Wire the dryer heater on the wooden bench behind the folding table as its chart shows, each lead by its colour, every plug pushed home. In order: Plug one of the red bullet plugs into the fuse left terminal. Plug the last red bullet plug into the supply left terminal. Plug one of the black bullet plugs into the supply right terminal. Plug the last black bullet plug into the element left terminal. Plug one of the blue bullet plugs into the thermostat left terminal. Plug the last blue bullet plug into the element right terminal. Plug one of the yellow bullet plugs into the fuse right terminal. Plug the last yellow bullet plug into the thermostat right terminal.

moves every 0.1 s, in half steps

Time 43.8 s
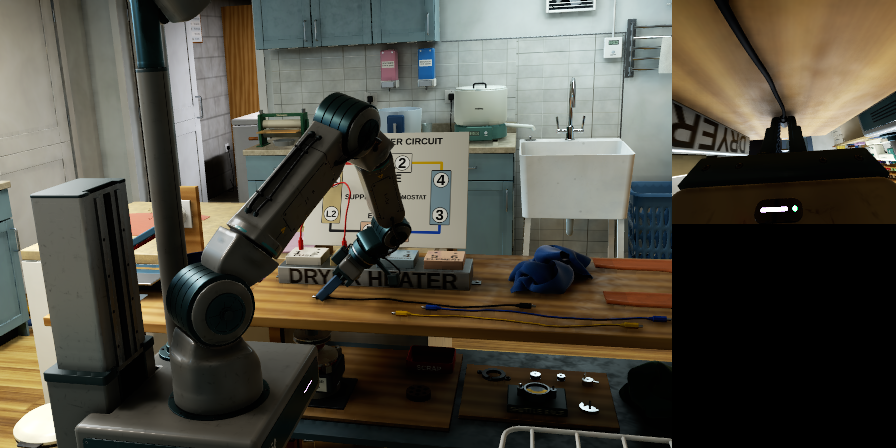C514 R486633624431571518475500403011e503529556

R501492498500500497500
R501476496498500493500
R500456490496500479500
R500442487492498464500
R501426486489492449500
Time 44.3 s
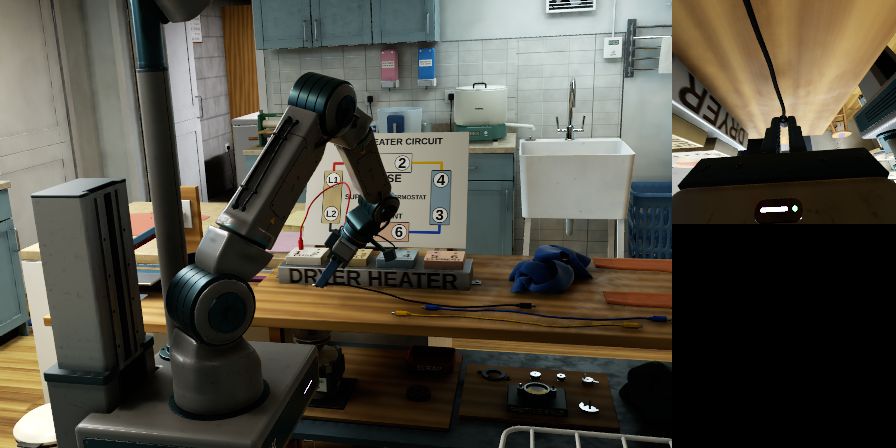C514 R486623622446583514476501403011e493520553

R502416484486486439500
R504408488487478435500
R508406493491472433500
R519414515495468434500
R531426539498466433500
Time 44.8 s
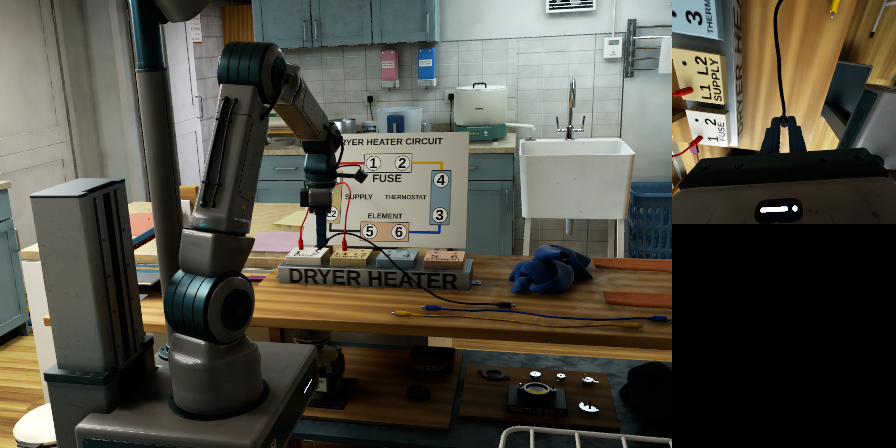C514 R488601621495600501497501400011e465504545

R541448561501464433500
R545466577506464432500
R546476582514466432500
R546478585517464435500
R546482585518464443500
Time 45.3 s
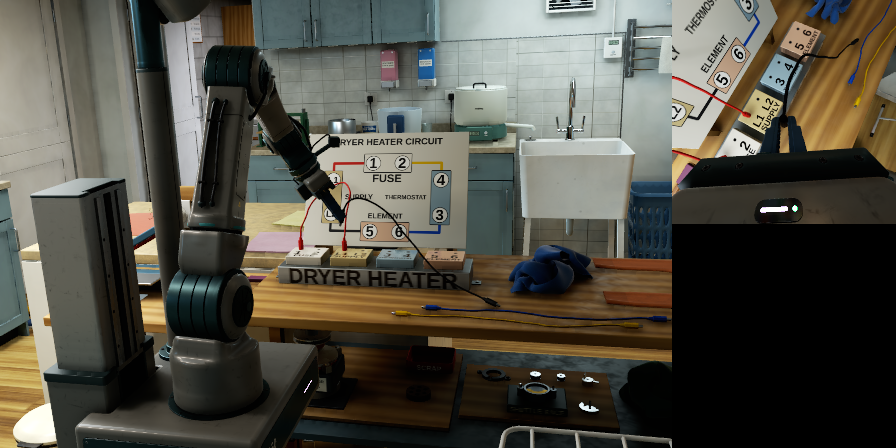C514 R500591643555582518532500405011e457506552

R544490584518464456500
R544510578513464472500
R541534569507462488500
R532556547504464495500
R521566526501466498500
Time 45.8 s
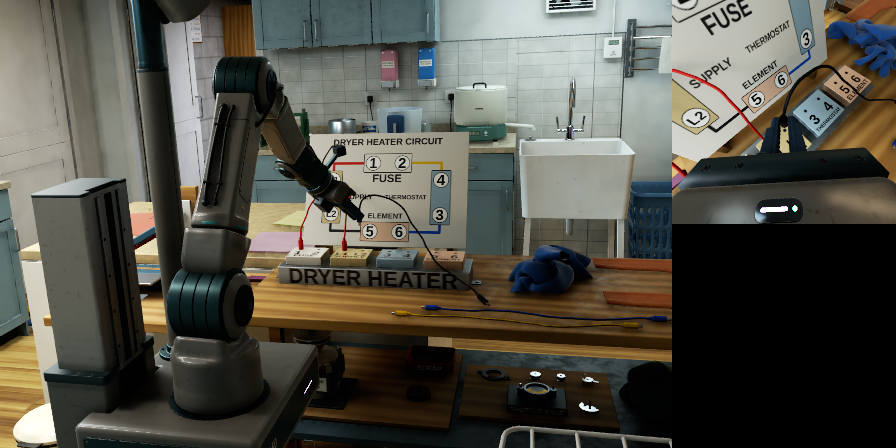C514 R510596659559569542558500419011e459510560

R510562510500470500500
R508554506500478500500
R505538504500486500500
R500526500
R500518500500498500500
